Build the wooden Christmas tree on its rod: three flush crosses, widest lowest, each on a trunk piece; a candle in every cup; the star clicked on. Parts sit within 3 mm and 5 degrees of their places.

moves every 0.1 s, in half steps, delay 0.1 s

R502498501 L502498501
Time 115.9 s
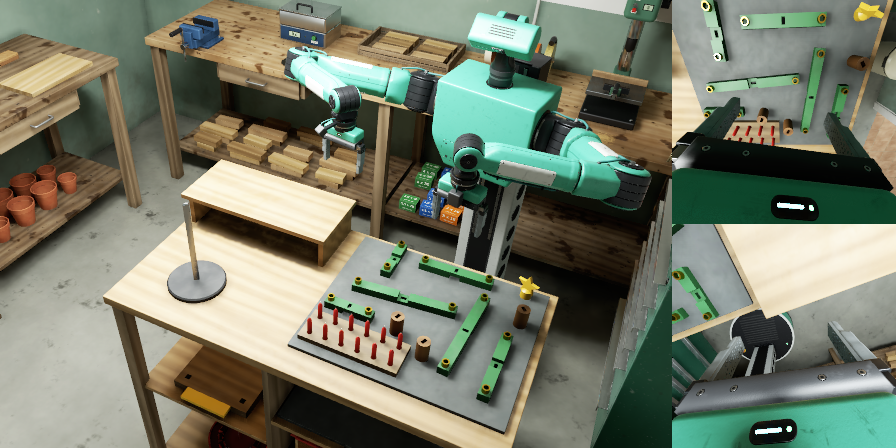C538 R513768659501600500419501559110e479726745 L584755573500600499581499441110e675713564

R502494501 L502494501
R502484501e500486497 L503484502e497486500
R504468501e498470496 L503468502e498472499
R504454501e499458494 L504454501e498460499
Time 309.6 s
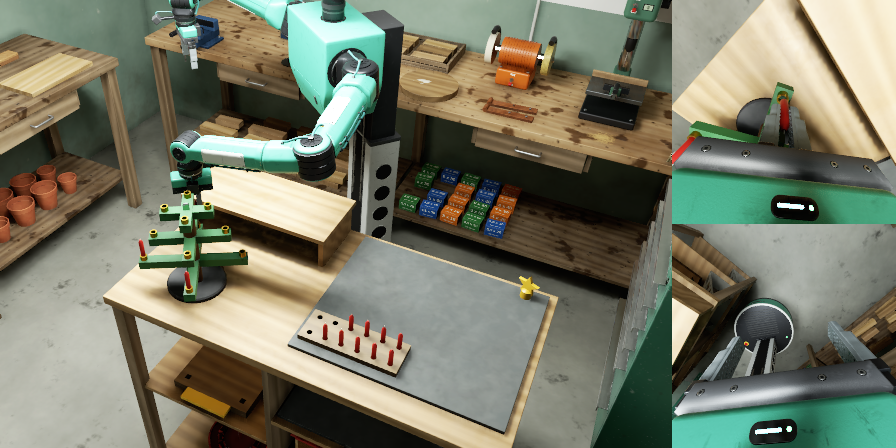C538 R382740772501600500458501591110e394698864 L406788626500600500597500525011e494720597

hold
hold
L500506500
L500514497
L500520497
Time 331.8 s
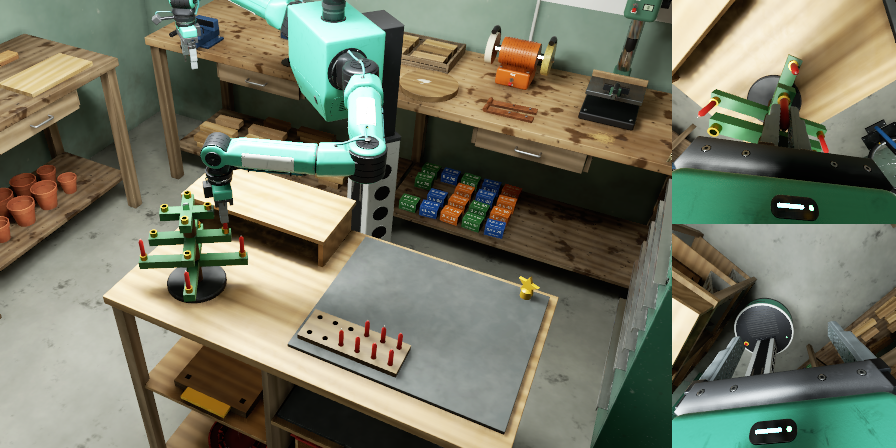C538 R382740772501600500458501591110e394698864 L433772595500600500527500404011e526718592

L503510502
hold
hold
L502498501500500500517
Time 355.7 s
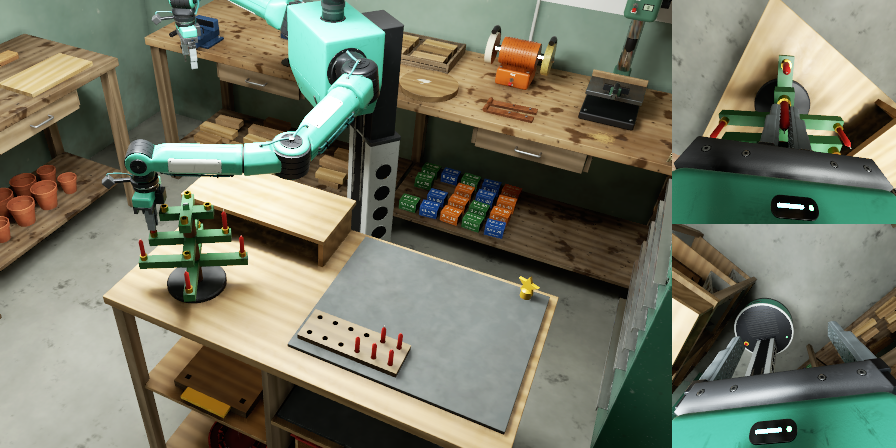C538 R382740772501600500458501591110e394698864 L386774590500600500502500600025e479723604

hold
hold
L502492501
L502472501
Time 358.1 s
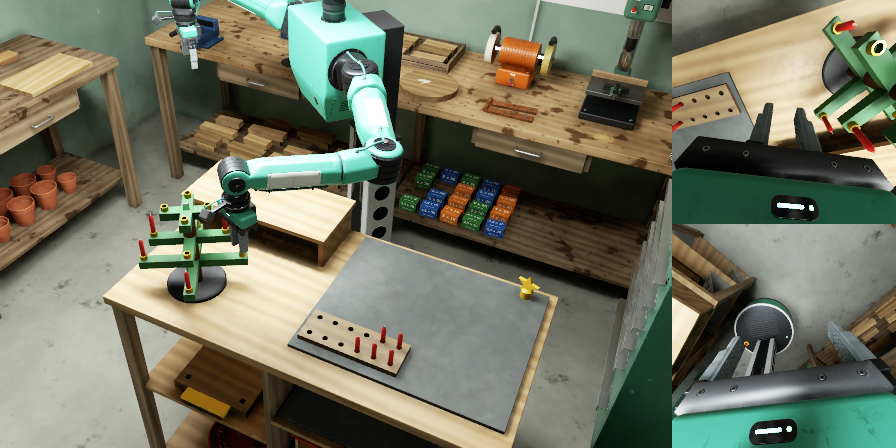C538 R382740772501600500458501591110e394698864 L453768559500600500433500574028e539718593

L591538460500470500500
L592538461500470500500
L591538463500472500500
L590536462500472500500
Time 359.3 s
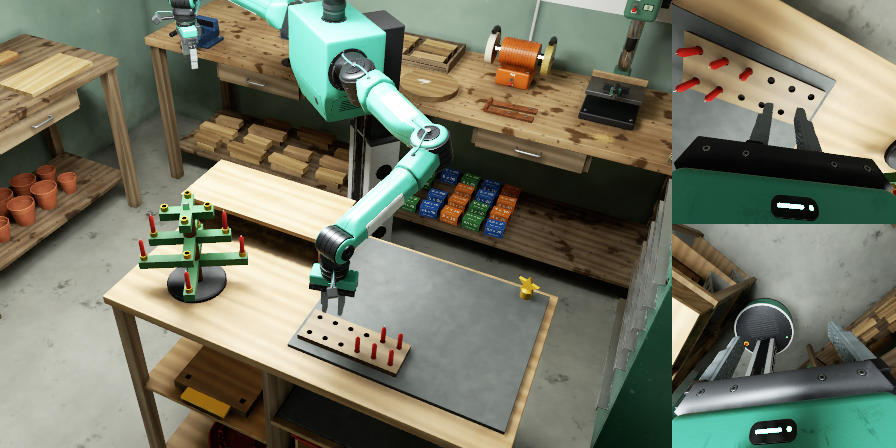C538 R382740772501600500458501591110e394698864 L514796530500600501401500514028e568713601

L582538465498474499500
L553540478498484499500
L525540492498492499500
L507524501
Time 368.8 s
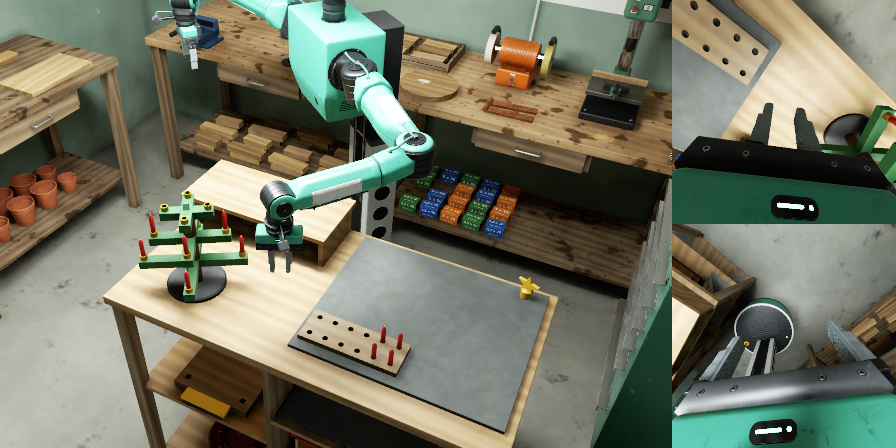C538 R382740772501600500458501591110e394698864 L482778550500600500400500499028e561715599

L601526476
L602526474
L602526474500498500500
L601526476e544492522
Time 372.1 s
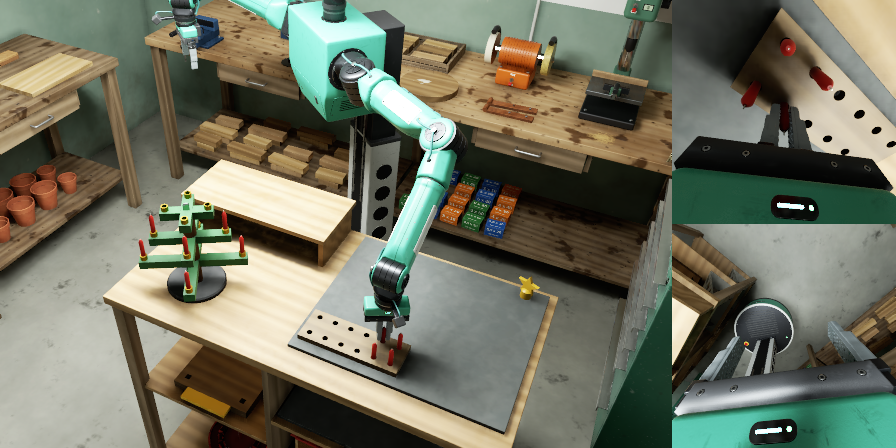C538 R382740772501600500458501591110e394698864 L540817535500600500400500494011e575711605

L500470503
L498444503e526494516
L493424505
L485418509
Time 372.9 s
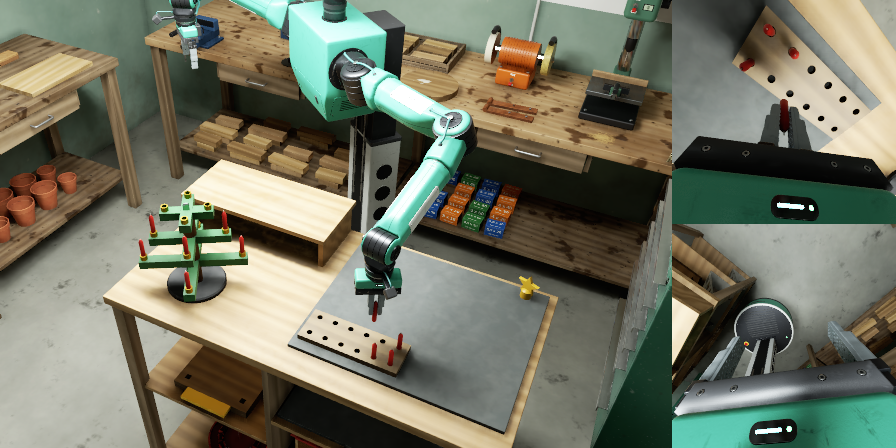C538 R382740772501600500459501591110e394698864 L529794539500600500400500494011e582708609

L405458542
L405458542
L405458542502502501500
L405456539
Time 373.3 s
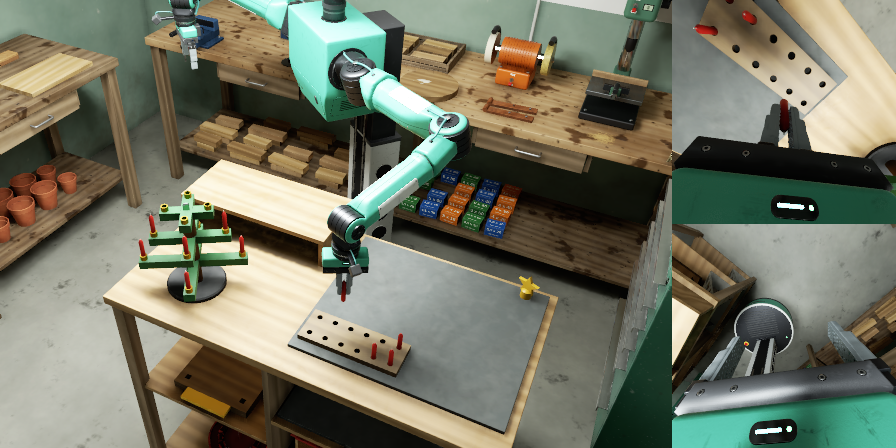C538 R382740772501600500458501591110e394698864 L508785547500600500400500494011e576710606

L405456539
L403458541
L405458542
L405456542
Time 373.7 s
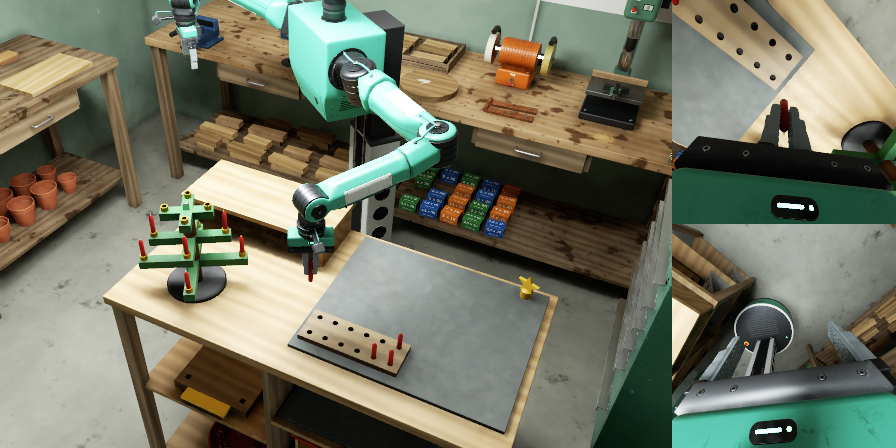C538 R382740772501600500458501591110e394698864 L485775556500600500400500495011e566713601

L406456540
L406458540
L405458539e420510475
L405458539e413506477
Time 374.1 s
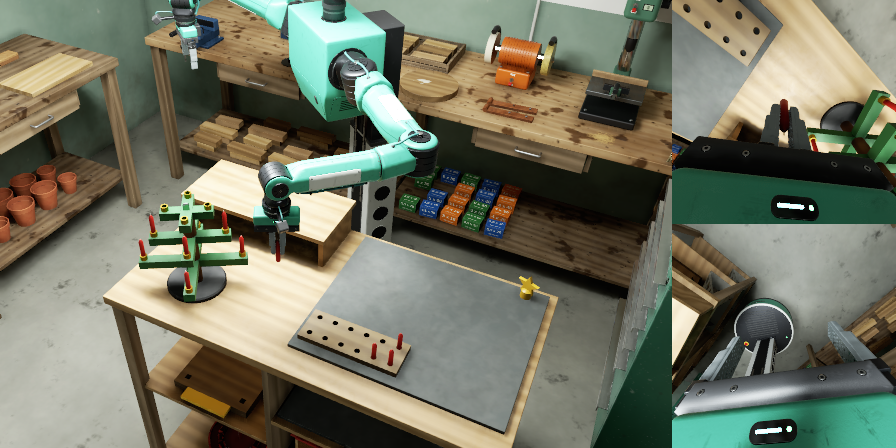C538 R382739772501600500458501591110e394698864 L464766565500600500400500495011e551716596

L406458540e411502480
L406458540
L406456540
L406458540
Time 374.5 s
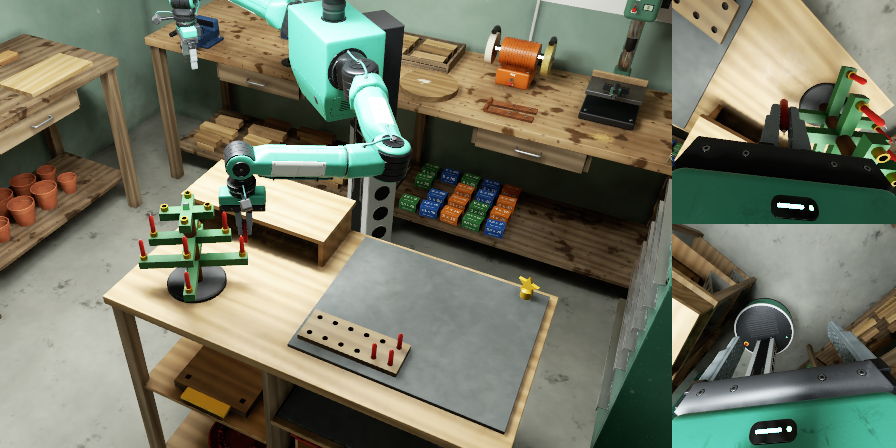C538 R382740772501600500458501591110e394698864 L443757573500600500400500495011e533717592

L406458540
L405458539
L408458539
L406456540
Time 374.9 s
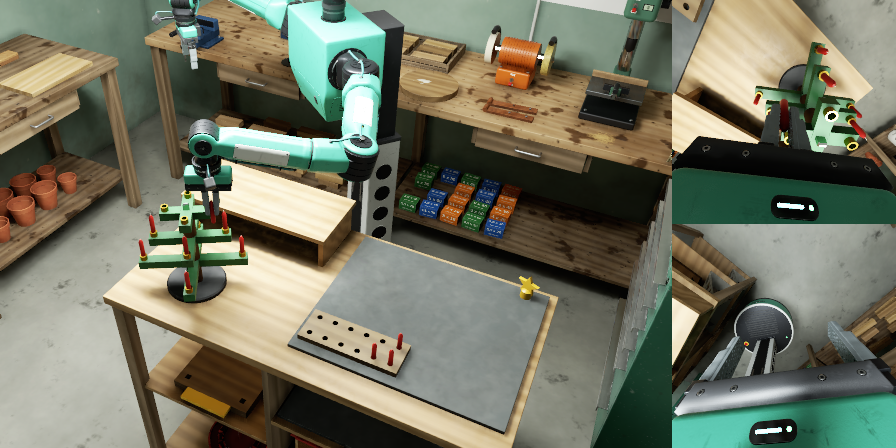C538 R382740772501600500458501591110e394698864 L422748581500600500400500495011e511715593

L406456540
L408460539
L413474535
L425492532
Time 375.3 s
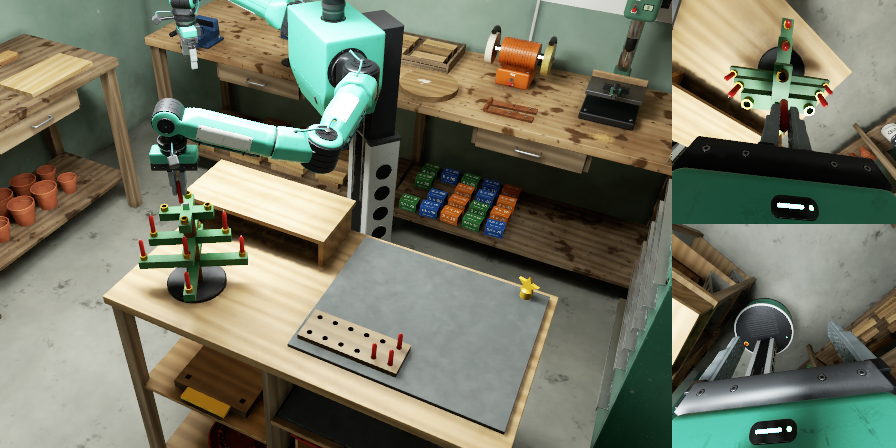C538 R382740772501600500458501591110e394698864 L403741588500600501400500495011e490711599

L457516519
L487534507
L504528501
hold
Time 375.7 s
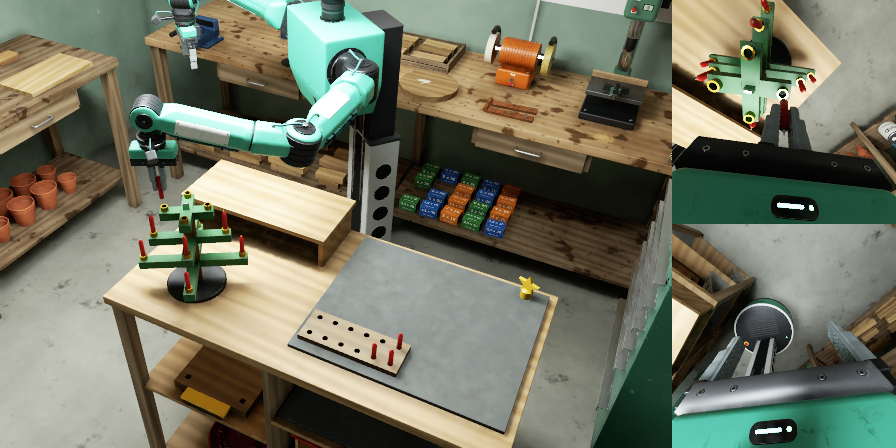C538 R382740772501600500458501591110e394698864 L395745591500600500400500495011e485713600

hold
hold
L500504503
L502512501
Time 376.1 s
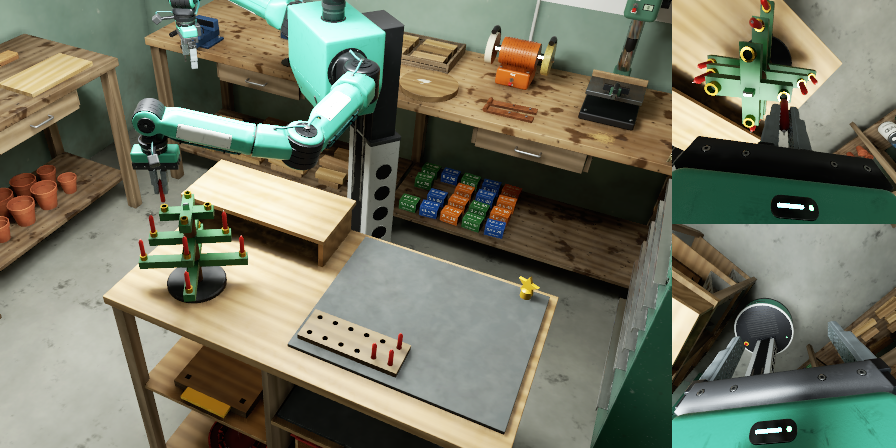C538 R382740772501600500458501591110e394698864 L395746591500600500400500495011e486713600

L503518500
L503520500500500500500
L503522500
L503520502
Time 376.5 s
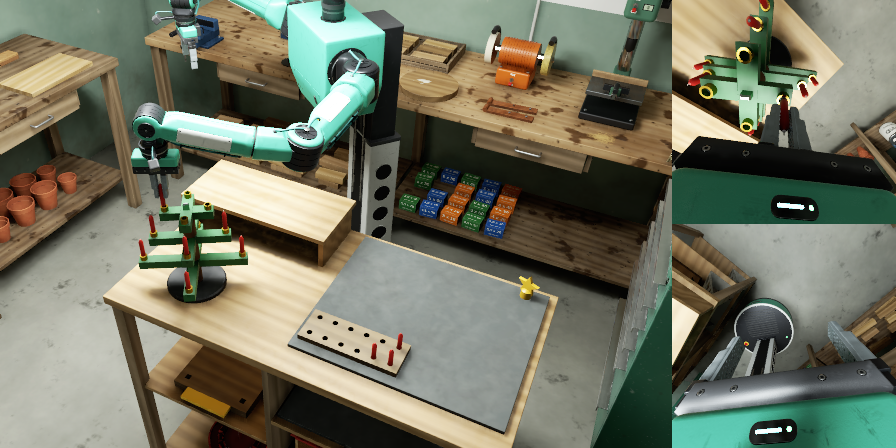C538 R382740772501600500458501591110e394698864 L395750591500600500400500495011e486715600

L503512502
L502502501
hold
hold
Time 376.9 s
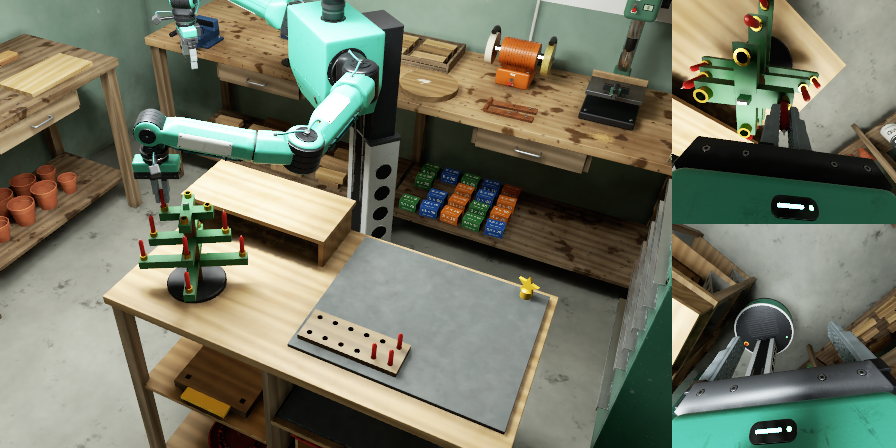C538 R382740772501600500458501591110e394698864 L395753591500600500400500495011e486716600

hold
hold
hold
L504496501
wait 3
L502498501500500500517
hold
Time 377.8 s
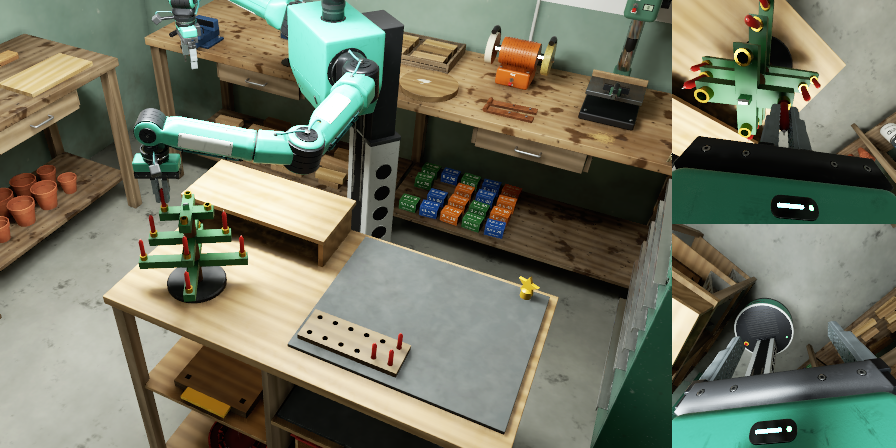C538 R382740772501600500458501591110e394698864 L395753591500600500400500495011e486716600

hold
hold
L503486502
L503462502
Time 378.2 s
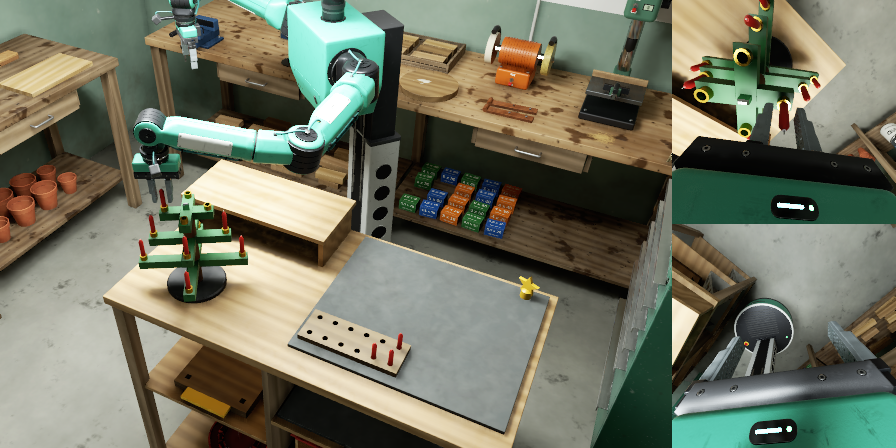C538 R382740772501600500458501591110e394698864 L395752591500600500400500495028e486716600

L502440501
L502430501
L514434496
L534448486e518466494
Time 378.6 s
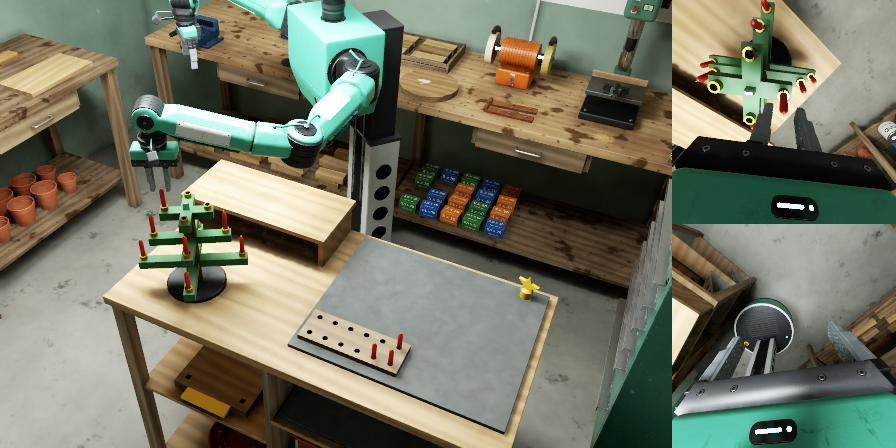C538 R382740772501600500458501591110e394698864 L396738591500600500400500495028e485710601

L557476474e549472483
L576512463500502500500e566494476
L588536458
L591542457
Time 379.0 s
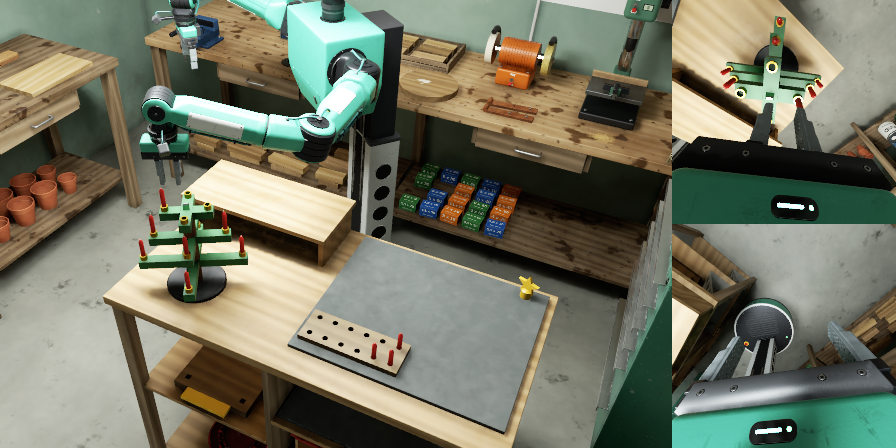C538 R382739772501600499458501591110e394698864 L408738585500600500400500496028e500708596

L589542456
L588540458500502500500
L587538459
L588540460
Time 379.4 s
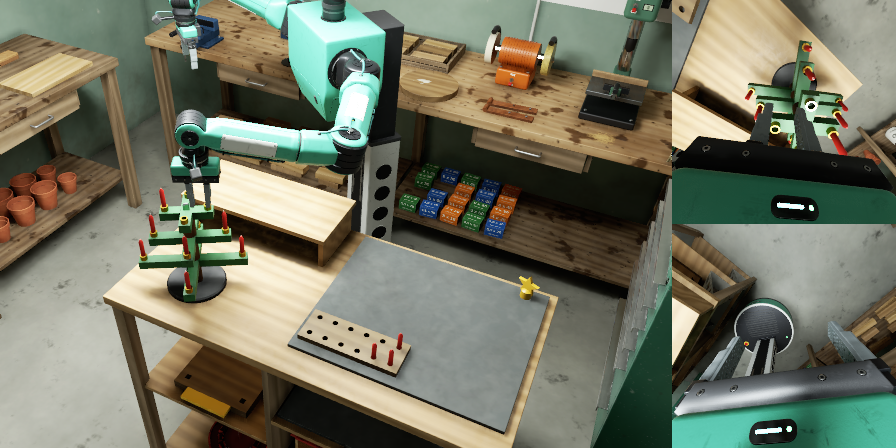C538 R382740772501600500458501591110e394698864 L427748575500600500400500497028e519712592

L588540458500502500500
L588540458
L588540458
L588540460
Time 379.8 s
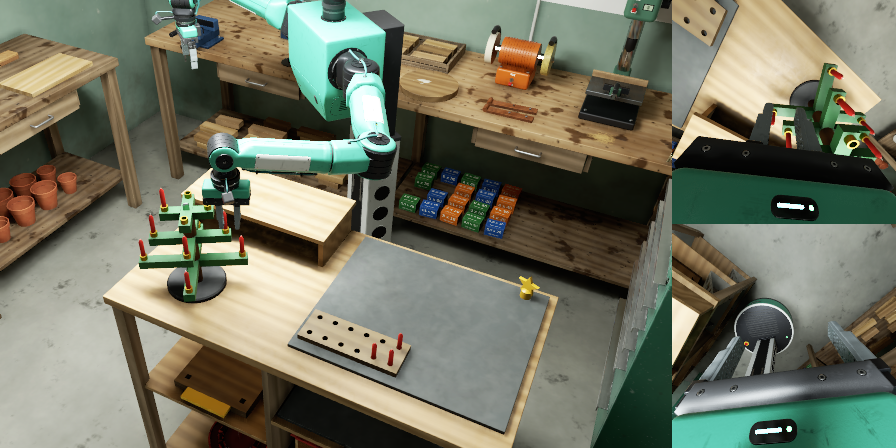C538 R382740772501600500458501591110e394698864 L446757565500600500400500498028e537715593

L588540460500502500500
L587540459
L588538458
L588540458
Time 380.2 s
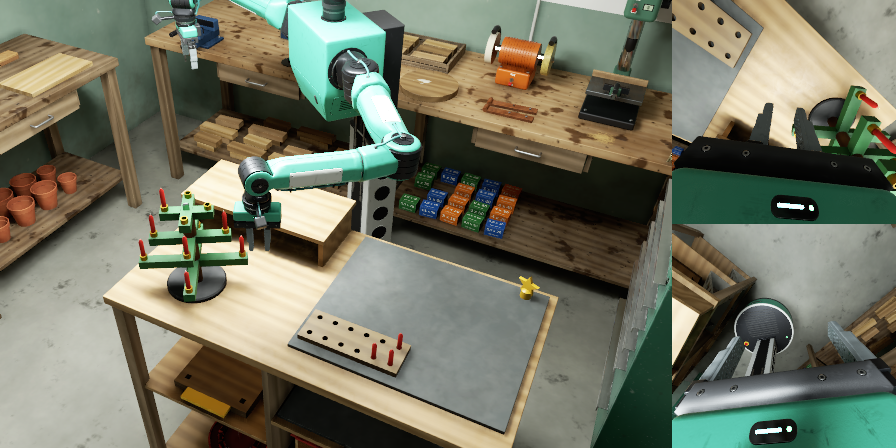C538 R382740772501600500458501591110e394698864 L468767555500600500400500499028e552715596

L587540459498502499500
L587540459
L587540459
L587538459
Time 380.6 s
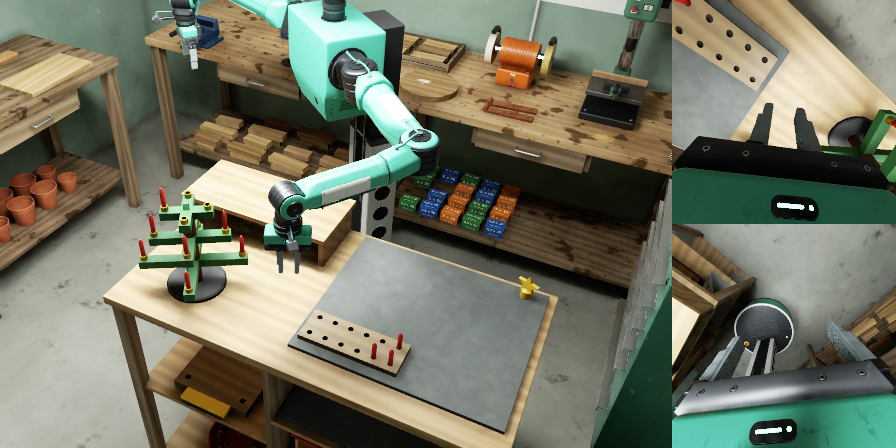C538 R382740772501600500458501591110e394698864 L486777545500600500400500500028e562714599

L589538459500502500500
L589540459
L587540459
L587538459
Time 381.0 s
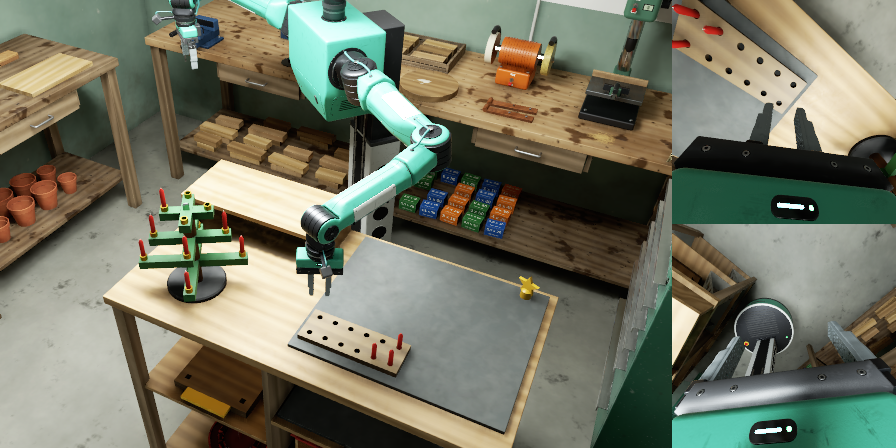C538 R382739772501600500458501591110e394698864 L506786535500600501400500501028e568713602

L587538459
L588540460498502499500
L587538459
L582538461
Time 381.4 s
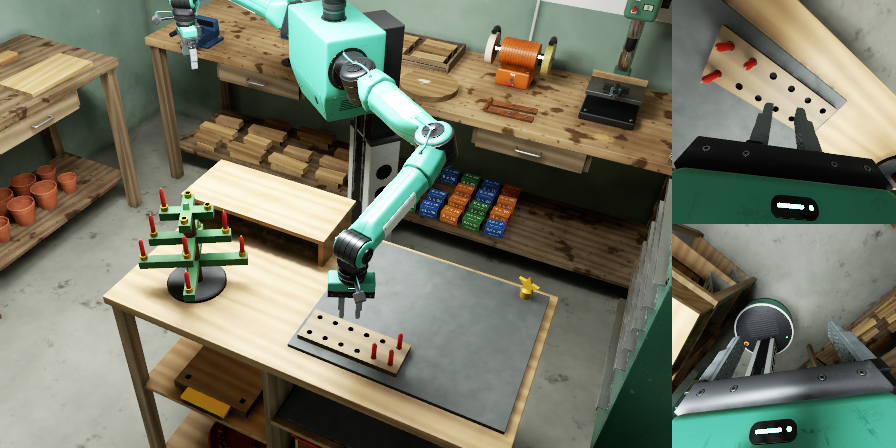C538 R382740772501600500458501591110e394698864 L522794527501600501400501502028e570712602

L565540470
L535542485
L514532496
L503514502
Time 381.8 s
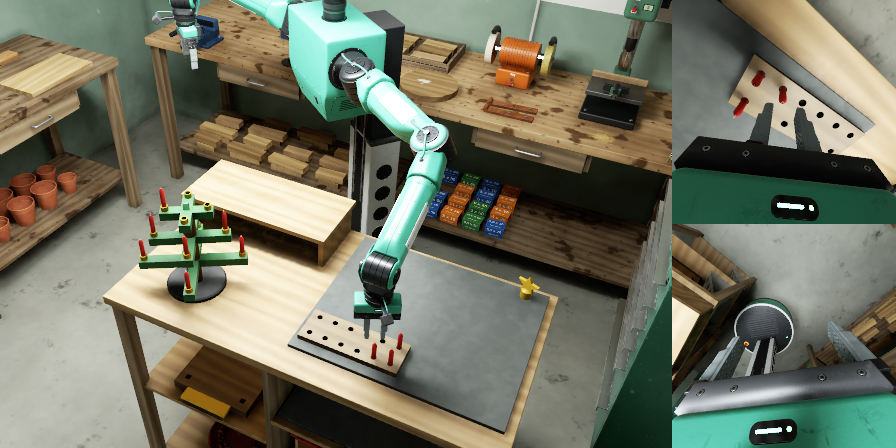C538 R382739772501600500458501591110e394698864 L533804522500600501400500502028e567714601

hold
hold
L502496501499502502500
hold
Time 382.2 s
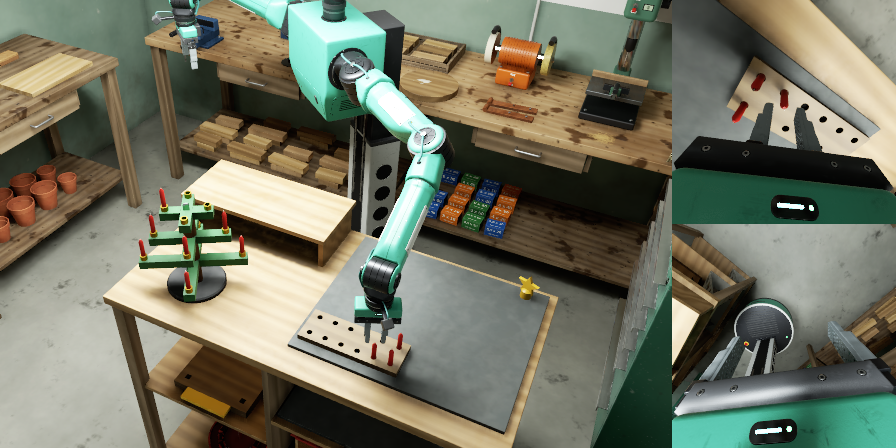C538 R382740772501600500458501591110e394698864 L534805522501600500400501502028e567714601

L500496503500500500500
L500506503
L500524503
L500538503
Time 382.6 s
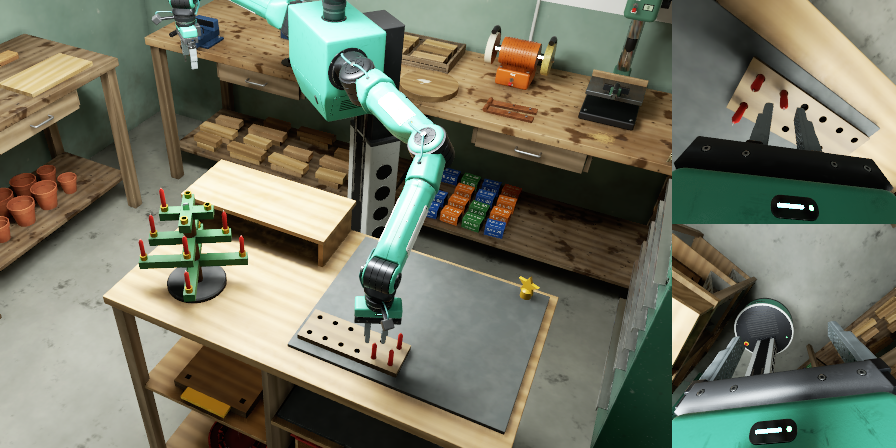C538 R382740772501600500458501591110e394698864 L534807521500600500400500502028e566715600

L500540503
L502536501
L500528503
L502516504
